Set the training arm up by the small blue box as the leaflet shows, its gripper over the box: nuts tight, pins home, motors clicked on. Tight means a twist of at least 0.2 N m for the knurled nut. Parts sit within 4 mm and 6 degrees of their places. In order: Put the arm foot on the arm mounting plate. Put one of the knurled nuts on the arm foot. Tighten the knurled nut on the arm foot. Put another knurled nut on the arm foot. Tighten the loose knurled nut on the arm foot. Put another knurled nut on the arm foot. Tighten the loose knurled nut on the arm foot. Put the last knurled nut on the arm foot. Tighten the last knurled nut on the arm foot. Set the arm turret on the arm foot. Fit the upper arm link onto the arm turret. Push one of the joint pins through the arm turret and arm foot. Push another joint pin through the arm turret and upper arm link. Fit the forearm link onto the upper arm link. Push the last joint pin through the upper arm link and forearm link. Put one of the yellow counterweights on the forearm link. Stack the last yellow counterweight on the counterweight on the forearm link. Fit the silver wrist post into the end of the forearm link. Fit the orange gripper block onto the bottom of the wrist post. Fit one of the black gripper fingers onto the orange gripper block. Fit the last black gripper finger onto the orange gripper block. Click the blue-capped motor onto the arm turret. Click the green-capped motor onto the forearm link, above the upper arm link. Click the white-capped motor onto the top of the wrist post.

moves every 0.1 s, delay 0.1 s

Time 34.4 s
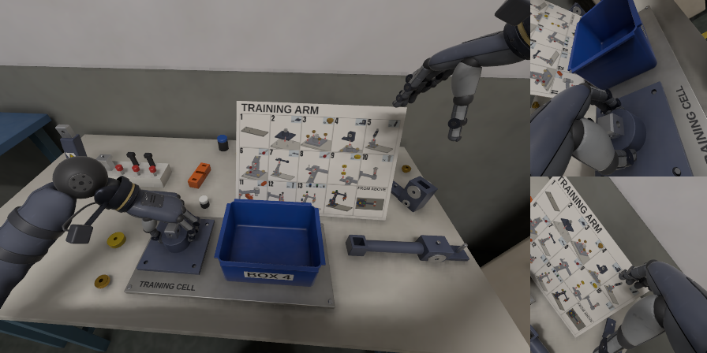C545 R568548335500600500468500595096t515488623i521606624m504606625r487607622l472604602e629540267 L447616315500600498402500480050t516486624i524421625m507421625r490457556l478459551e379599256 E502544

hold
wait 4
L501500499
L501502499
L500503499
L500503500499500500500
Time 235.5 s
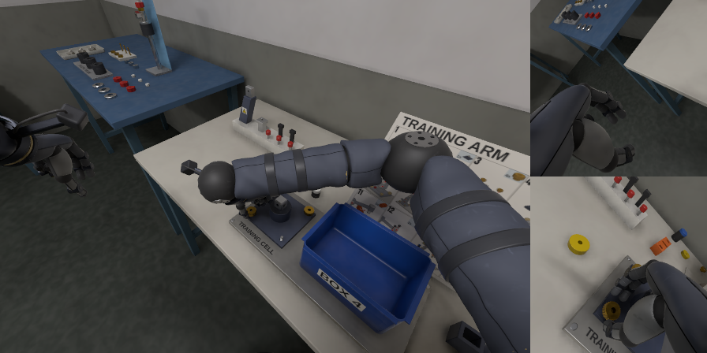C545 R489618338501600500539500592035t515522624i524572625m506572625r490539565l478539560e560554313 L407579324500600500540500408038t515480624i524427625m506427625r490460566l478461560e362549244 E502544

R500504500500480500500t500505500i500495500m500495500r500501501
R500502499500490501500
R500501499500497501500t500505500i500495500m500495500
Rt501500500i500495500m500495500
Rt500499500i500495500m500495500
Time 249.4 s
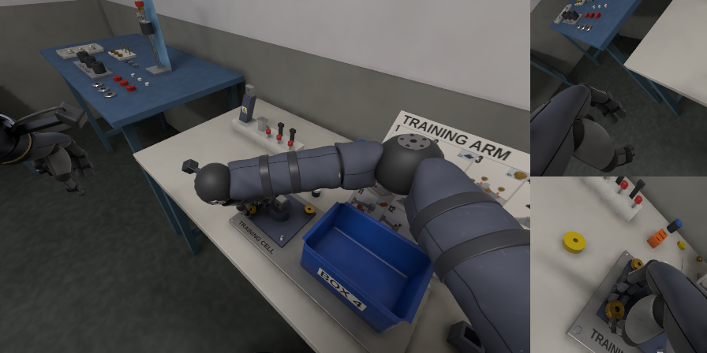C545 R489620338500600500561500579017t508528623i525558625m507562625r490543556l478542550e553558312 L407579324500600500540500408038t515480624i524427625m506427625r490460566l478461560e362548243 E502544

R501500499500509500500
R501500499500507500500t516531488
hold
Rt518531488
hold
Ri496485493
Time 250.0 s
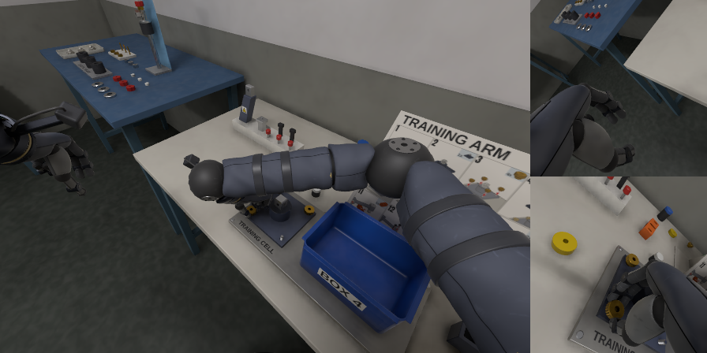C545 R489620338500600500568500573016t509528623i525559625m505561625r490543556l478542550e551559312 L407579324500600500540500408038t515480624i524427625m506427625r490460566l478461560e362548243 E502544

Rt511520494i497491496m501490495
Rt501503499i499498499m500498499
Rt499499500i500501500m500501500
Rt500498500i500502500m499502500
Rt501497500i500503500m500503500
Rt502495500i500508500m500507500r500499501l500499501
Rt505492500i500513500m501510500r500499502l501497503
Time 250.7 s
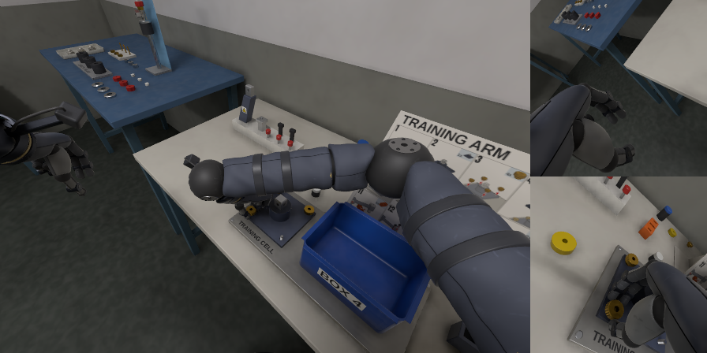C545 R489620338500600500569500573028t509523623i526566625m505567625r490542556l478541551e551559312 L407579324500600500540500408038t515480624i524427625m506427625r490460566l478461560e362548243 E502544

Rt505495501i499510501r500499505l500499504
Rt505498501r500499504l500499504
Rt503501501i498501500m501501500r500499507l500500506
R500496500
R500486500m501500500r500499505
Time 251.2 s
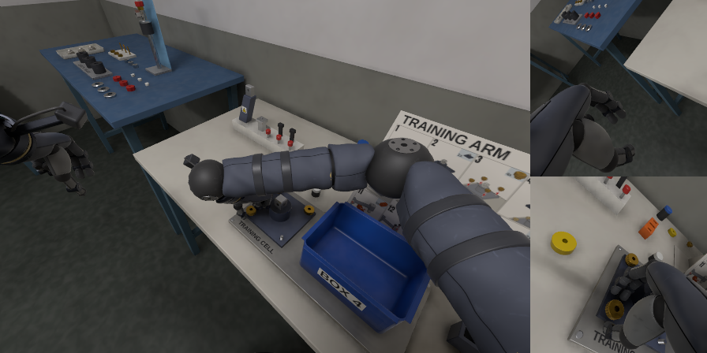C545 R489619338500600500569500572038t514520624i524573625m506573625r490541564l478539558e551558312 L407579324500600500540500408038t515480624i524427625m506427625r490460566l478461560e362548243 E502544

R500478500r500500502e500485501
R500476500l501500501
R500481499
R500490500
hold
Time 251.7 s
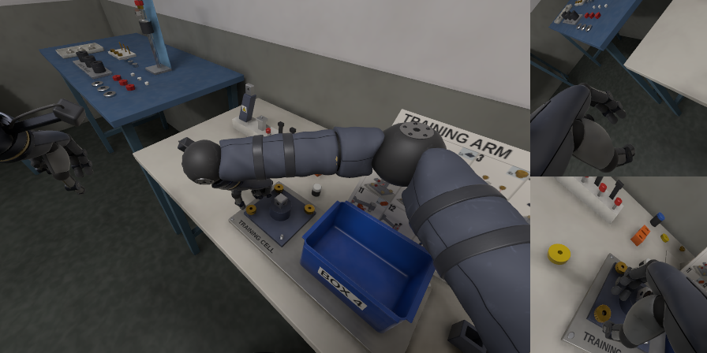C545 R489608338500600500569500573038t515520624i523573625m506573625r490540566l479539559e551552312 L407578324500600500540500408038t515480624i524427625m506427625r490460566l478461560e362547244 E502544

hold
hold
hold
R500490499e499486499 L500489500
R500478499e498476499 L500477500
R500465500e500465497 L500466499e502489507
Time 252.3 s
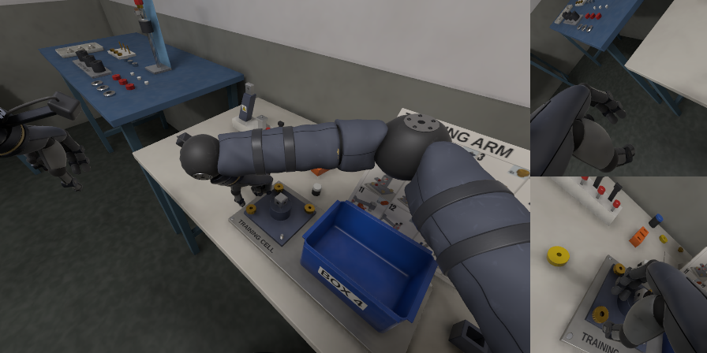C545 R489604338500600500569500573038t515520624i523573625m506573625r490540566l479539559e551547312 L407573323500600500540500408038t515480624i524427625m506427625r490460566l478461560e363546244 E502544

R501458500e500460494 L501459499e503486510
R501459500e500465493 L501460499
R500461500e499466492 L500460501
R500470500e499474493 L500470500
R500480500e499485495 L500480500
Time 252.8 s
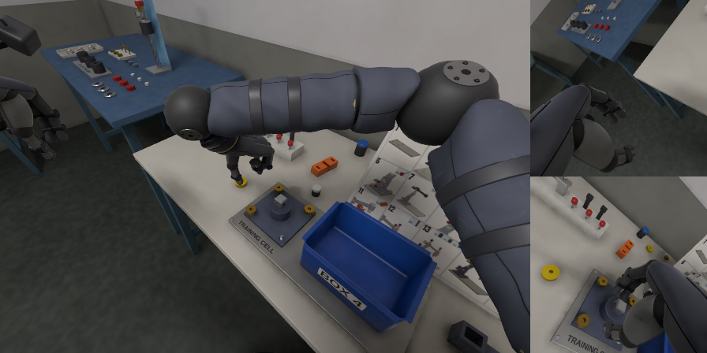C545 R489584338500600500569500572038t515520624i523573625m506573625r490540566l479539559e551529309 L407554323500600500540500408038t515480624i524427625m506427625r490460566l478461560e364538249 E502544

R500490500 L500490500
hold
hold
hold
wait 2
B500500505
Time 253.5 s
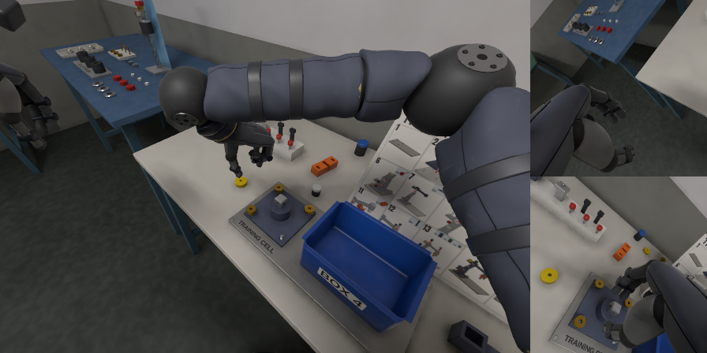C545 R489581338500600500569500572038t515520624i523573625m506573625r490540566l479539559e551527308 L407551323500600500540500408038t515480624i524427625m506427625r490460566l478461560e365537250 E502544

B500500515
L500500500 B500500527
R498500499 L498500499 B500500538
B500500548
B500500556
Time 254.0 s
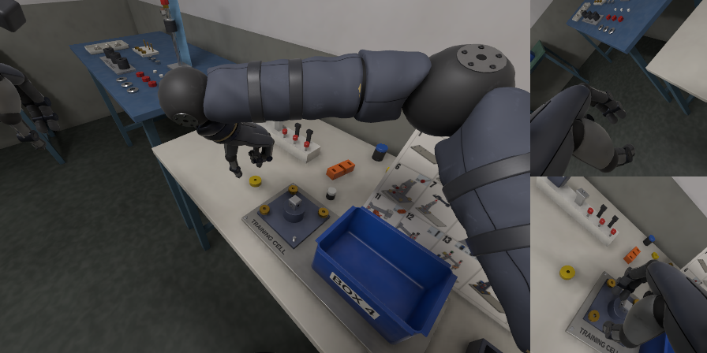C545 R489581338500600500569500573038t515520624i523573625m506573625r490540566l479539559e551527308 L407551323500600500540500408038t515480624i524427625m506427625r490460566l478461560e365537249 E502544

B500500563
L500500499 B500500569
R499499500 B500500573
B500500576
B500500578
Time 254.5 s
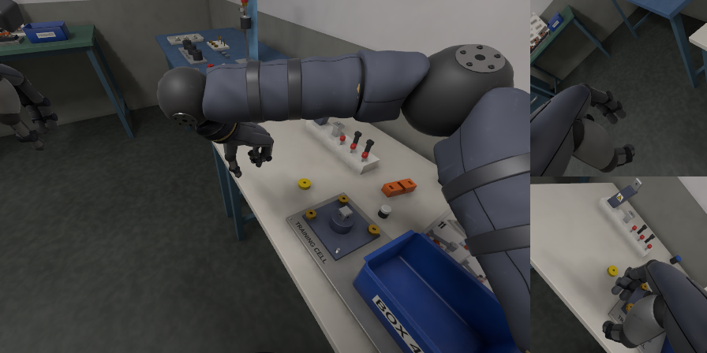C545 R489581338500600500569500572038t515520624i523573625m506573625r490540566l479539559e550527308 L407551323500600500540500408038t515480624i524427625m506427625r490460566l478461560e365537249 E502544

R500500499 L500499499 B500500578
B500500576
B500500572
R501500500 B500500567
L501500500 B500500560
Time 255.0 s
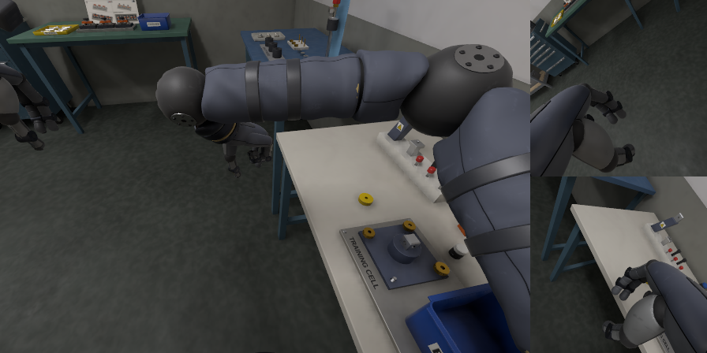C545 R489581338500600500569500572038t515520624i523573625m506573625r490540566l479539559e550527308 L407551323500600500540500408038t515480624i524427625m506427625r490460566l478461560e365537249 E502544

B500500553
B500500544
R501500500 L501500501 B500500534
R502500500 L502500501 B500500523
B500500512
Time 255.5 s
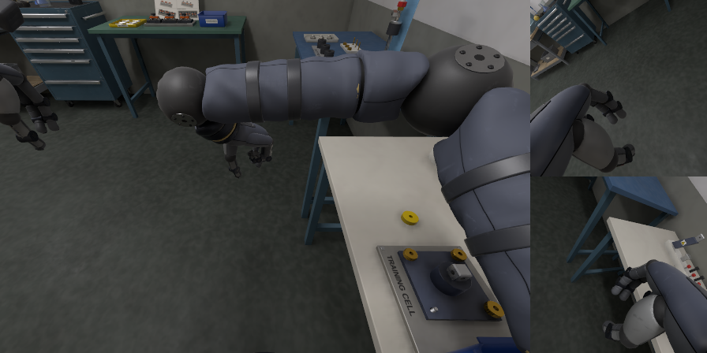C545 R489581338500600500569500572038t515520624i523573625m506573625r490540566l479539559e551527308 L407551323500600500540500408038t515480624i524427625m506427625r490460566l478461560e365537249 E502544

L502499501 B503500503
B514500500
B529500499
B542500500
B552500500
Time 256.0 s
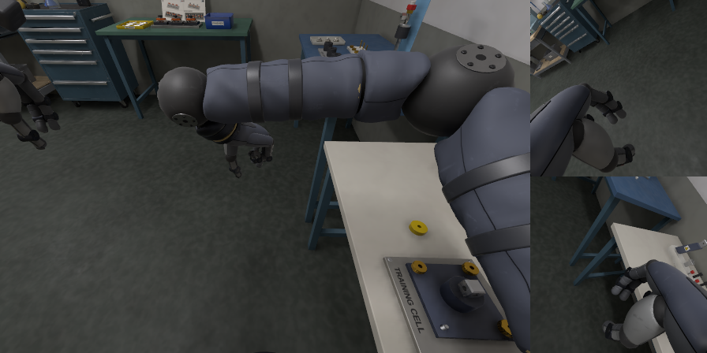C545 R489581338500600500569500573038t515520624i523573625m506573625r490540566l479539559e551527305 L407551324500600501540500408038t515480624i524427625m506427625r490460566l478461560e365537247 E502544

B557500500
R501500500 B556500500
B552500501
B544500501
B531500500
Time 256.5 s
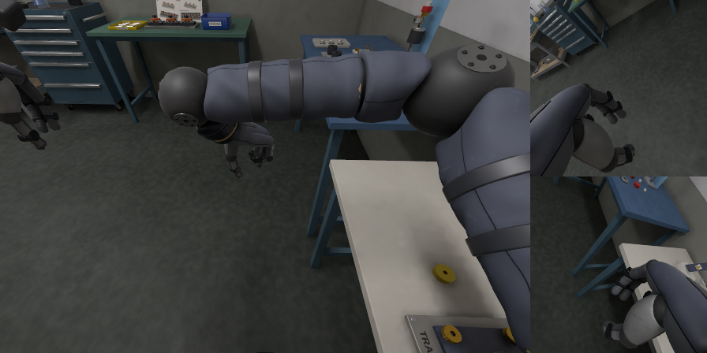C545 R489582338500600499569500572038t515520624i523573625m506573625r490540566l479539559e551527305 L407551323500600500540500408038t515480624i524427625m506427625r490460566l478461560e365537247 E502544

L500499497 B516500500
B504500499
B499500496
B499500491
B500500485
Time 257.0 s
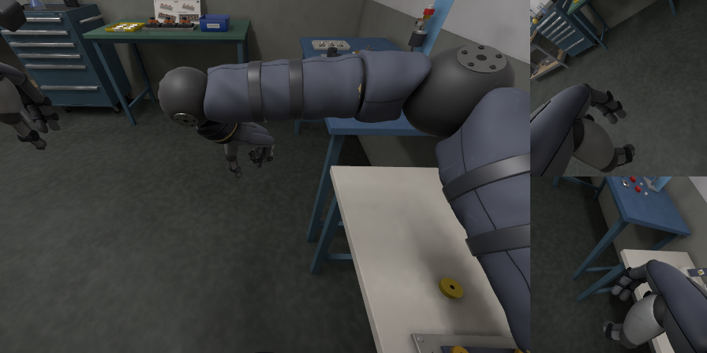C544 R489581338500600500569500573038t515520624i523573625m506573625r490540566l479539559e551527309 L407551324500600501540500408038t515480624i524427625m506427625r490460566l478461560e365537250 E502544

B500500480
L502500501 B500500476
R501499499 B500500472
B500500467
B500500463
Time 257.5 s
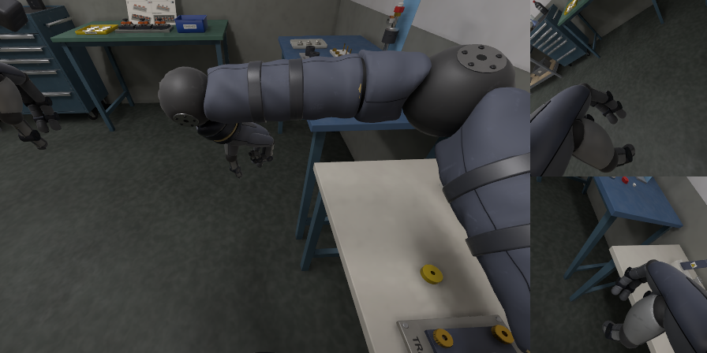C545 R489581338500600500569500572038t515520624i523573625m506573625r490540566l479539559e551527308 L408551324500600500540500408038t515480624i524427625m506427625r490460566l478461560e365537250 E502544

B500500459
B500500455
B500500450
B500500446
R501500500 B500500443
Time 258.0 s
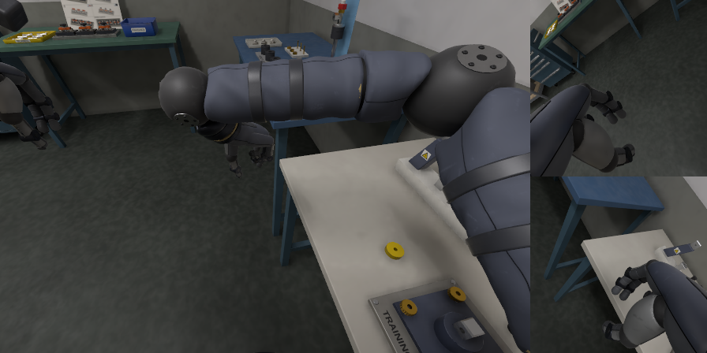C545 R489581338500600500569500572038t515520624i523573625m506573625r490540566l479539559e551527308 L408551324500600500540500408038t515480624i524427625m506427625r490460566l478461560e365537250 E502544

B500500440
L501500500 B500500437
B500500433
R501500500500501500500 B500500430
B500500428
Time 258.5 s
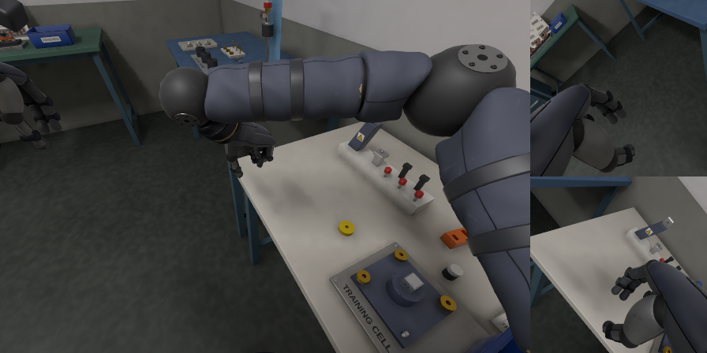C545 R490581338500600500569500572038t515520624i523573625m506573625r490540566l479539559e549527309 L408551324500600500540500408038t515480624i524427625m506427625r490460566l478461560e364537246 E502544

L501499500 B500500426
B500500423
B500500421
B500500419
B500500417
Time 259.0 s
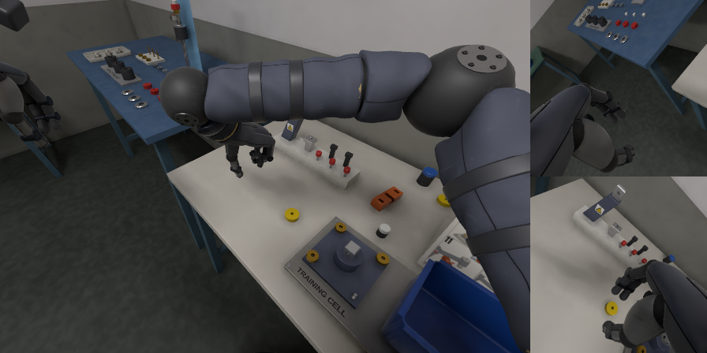C545 R490581338500600500570500572038t515520624i523573625m506573625r490540566l479539559e551527308 L408551324500600500540500408038t515480624i524427625m506427625r490460566l478461560e365537250 E502544

B500500416
R501499499 B500500415
B500500415
B500500414
B500500414
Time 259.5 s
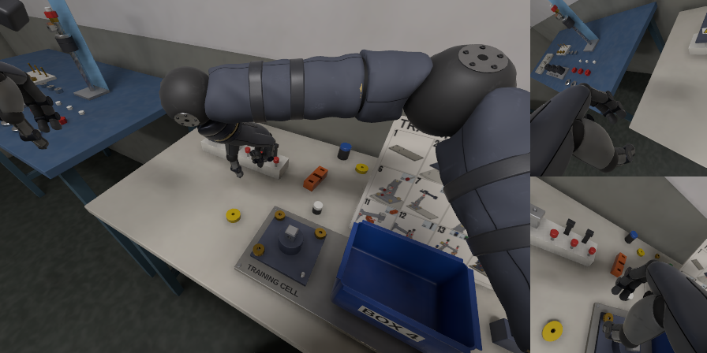C545 R490581338500600500569500572038t515520624i523573625m506573625r490540566l479539559e551527308 L408551324500600500540500408038t515480624i524427625m506427625r490460566l478461560e365537250 E502544

B500500413
B500500414
B500500414
B500500415
R500500500 B500500416
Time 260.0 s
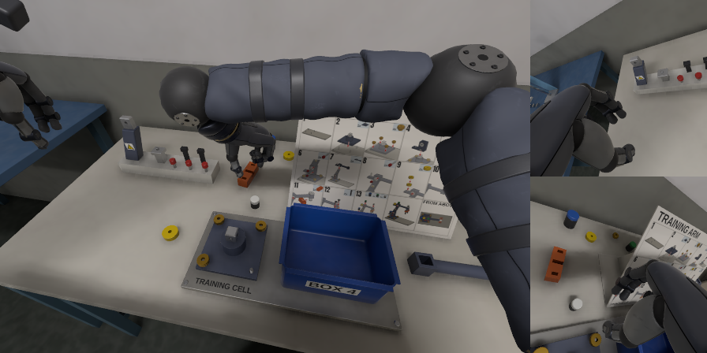C545 R490581338500600500570500572038t515520624i523573625m506573625r490540566l479539559e548527309 L408551324500600500540500408038t515480624i524427625m506427625r490460566l478461560e364537245 E502544

B500500418
B500500419
B500500421
B500500423
B500500426
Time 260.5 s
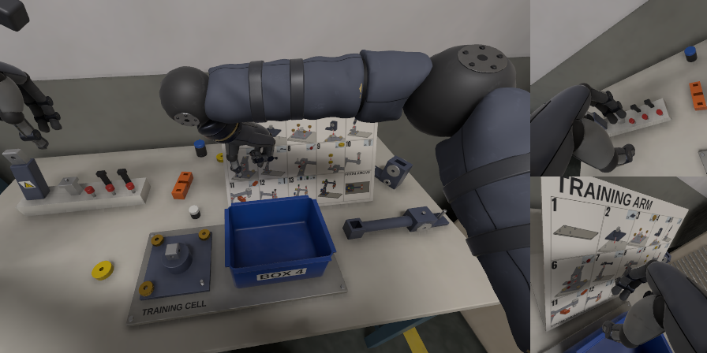C545 R490581338500600500569500572038t515520624i523573625m506573625r490540566l479539559e548527309 L408551324500600500540500408038t515480624i524427625m506427625r490460566l478461560e364537246 E502544

B500500429
B500500431
B500500434
B500500437
B500500441
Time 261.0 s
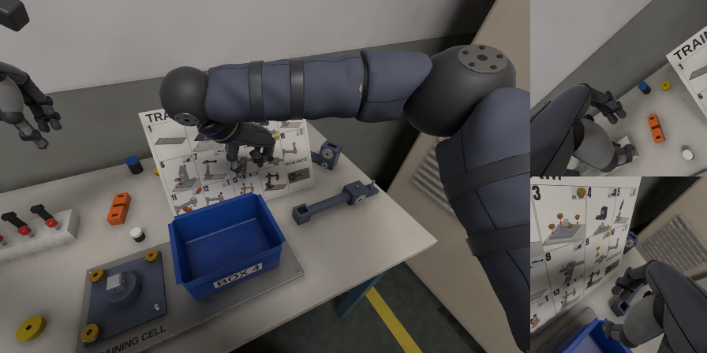C545 R490581338500600500569500572038t515520624i523573625m506573625r490540566l479539559e551527308 L408551324500600500540500408038t515480624i524427625m506427625r490460566l478461560e365537250 E502544

B500500444
L499500499 B500500448
B500500451
B500500456
R499500500 B500500460
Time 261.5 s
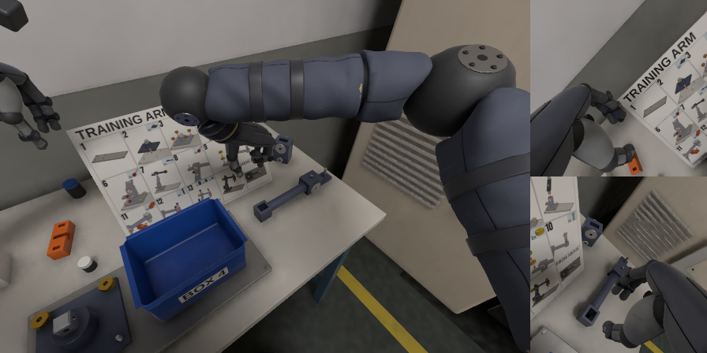C545 R490581338500600500570500572038t515520624i523573625m506573625r490540566l479539559e550527309 L408551324500600500540500408038t515480624i524427625m506427625r490460566l478461560e364537248 E502544

B500500464
B500500468
B500500473
B500500478
B500500482
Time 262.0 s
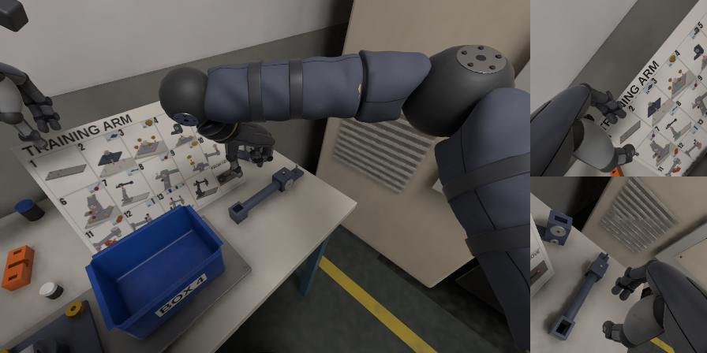C545 R489581338500600500570500572038t515520624i523573625m506573625r490540566l479539559e551527308 L408551324500600500540500408038t515480624i524427625m506427625r490460566l478461560e365537250 E502544

R499499499500499500500 L499500499 B500500487
B500500492
B500500496
hold
R500500500
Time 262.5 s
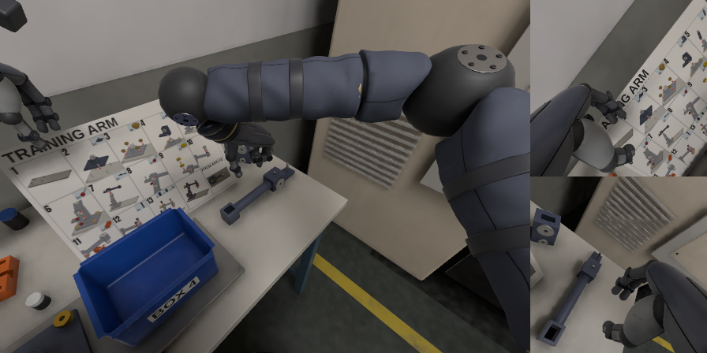C545 R489581338500600500569500572038t515520624i523573625m506573625r490540566l479539559e551527308 L407551324500600500540500408038t515480624i524427625m506427625r490460566l478461560e365537250 E502544

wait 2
E505500
E524502
E555504
E589506
E617507
E633508
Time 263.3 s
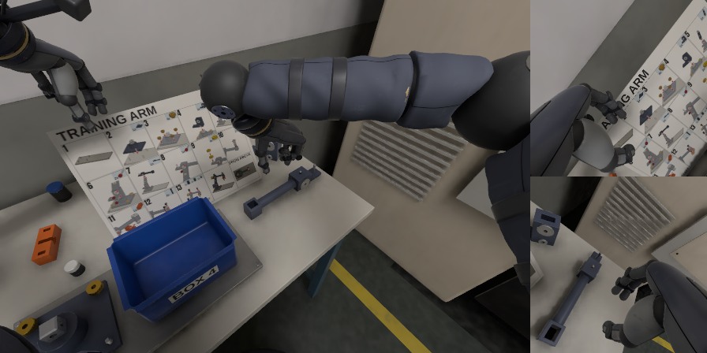C546 R525581336500600500588500547038t515520624i523573625m506573625r490540566l479539559e574526288 L443550348500600500509500400038t515480624i524427625m506427625r490460566l478461560e379536292 E521546

E636509
E625508
E600507
E565504
hold
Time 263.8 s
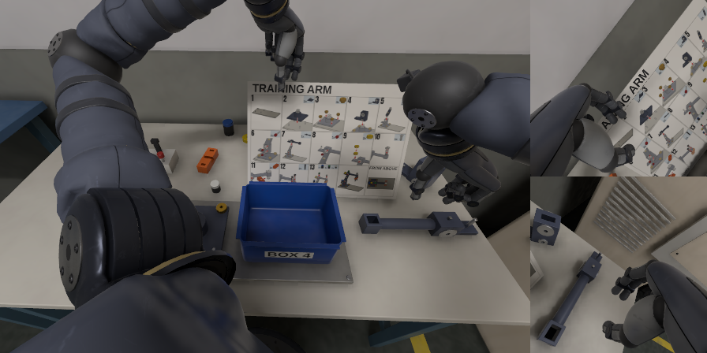C548 R582580303500600500599500489038t515520624i523573625m506573625r490540566l479539559e596525236 L521549360500600500451500413038t515480624i524427625m506427625r490460566l478461560e436536349 E555548

hold
hold
hold
hold
hold
L502496509500507500500t500502500i500498500m500497500
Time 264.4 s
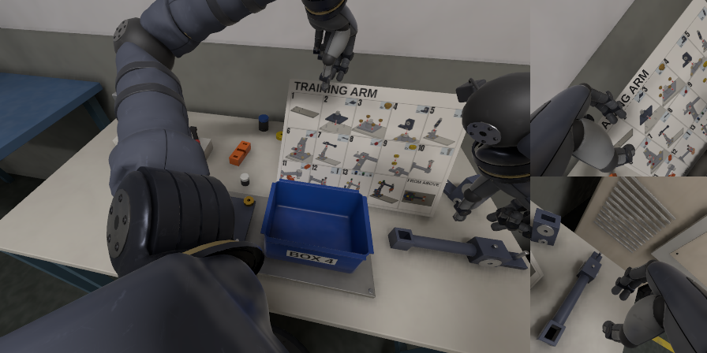C548 R588580297500600500598500482038t515520624i523573625m506573625r490540566l479539559e596525229 L531549358500600500445500417038t515480624i524427625m506427625r490460566l478461560e446535353 E559548

L504492520500514500500t500504500i500495500m500495500
L507493534500521500500
L510496546500526500500
L511505554500528500500
L512515556500528499500
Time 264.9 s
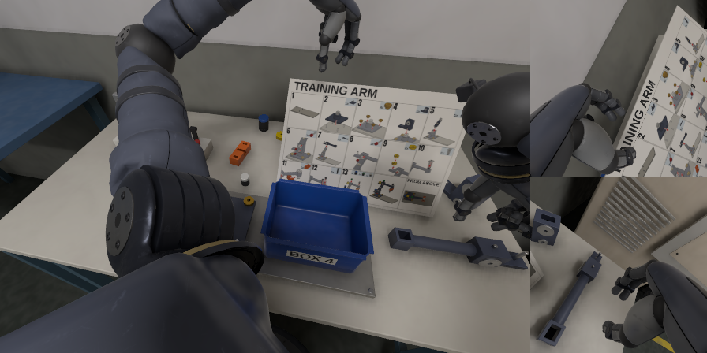C548 R588580297500600500598500482038t515520624i523573625m506573625r490540566l479539559e596525229 L535548378499600499416499445046t515484624i524422625m506422625r490460566l478461560e446538354 E559548

L511528554500526499500
L510538549501523499500
L509545541501520499500e515502505
L508551535501517499500e516503505
L506555528501515499500
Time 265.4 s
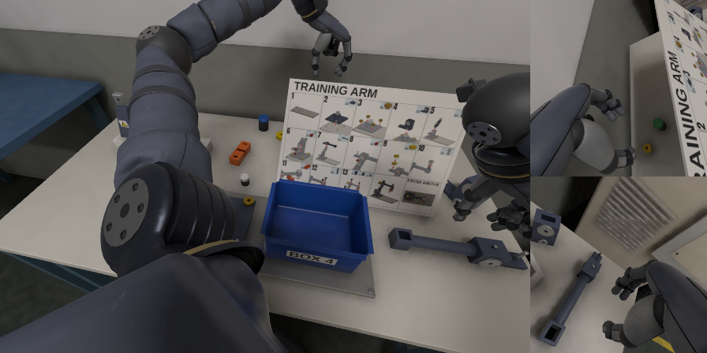C548 R588580297500600500598500482038t515520624i523573625m506573625r490540566l479539559e596525229 L540569403500600499401500484047t515484624i524422625m506422625r490460566l478461560e454539357 E559548

L505558523500513500500
L504560519500511500500
L503560515501510500500
L502555510501508500500
L502547507501506499500e515512502
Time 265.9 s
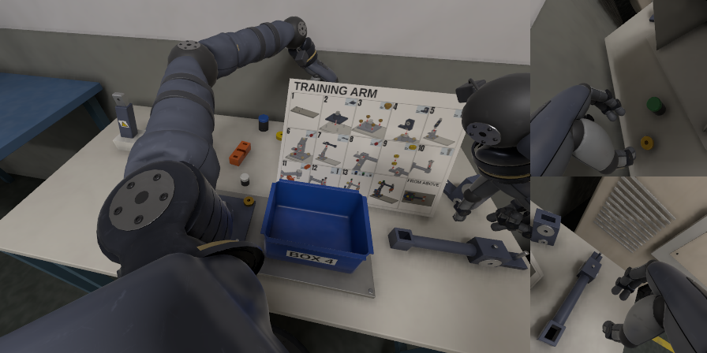C548 R588580297500600500598500482038t515520624i523573625m506573625r490540566l479539559e596525229 L542600412499600499400499505047t515484624i524422625m506422625r490460566l478461560e465548359 E559548

L501535504500504499500e511510501
L500523502500502500500
L500512501
hold
hold
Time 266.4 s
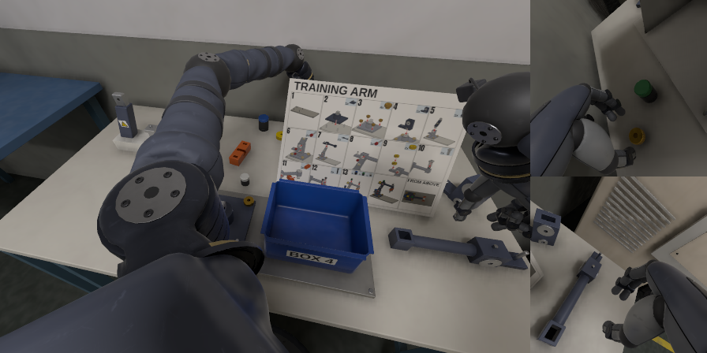C548 R588580297500600500598500482038t515520624i523573625m506573625r490540566l479539559e596525229 L542612414500600500400500509047t515484624i524422625m506422625r490460566l478461560e469551360 E559548

hold
hold
L500508499
L500516499
L500520499500501500500
L500521500
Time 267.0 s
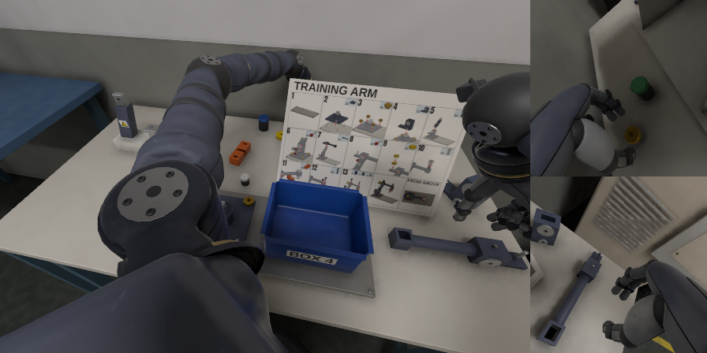C548 R588580297500600500598500482038t515520624i523573625m506573625r490540566l479539559e596525229 L542617414500600500400500510047t515484624i524422625m506422625r490460566l478461560e470553360 E559548

L501517500
L501511499
L500505500
L499502500
hold
